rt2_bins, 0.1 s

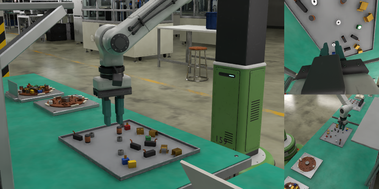R 736 202 93, 0 0 -100, -97 24 0, 24. Base. Camera 1264 1003 411, -60 -76 -25, -78 62 -1

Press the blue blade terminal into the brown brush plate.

0 134 146 126 128 128 124 189 128 128 128
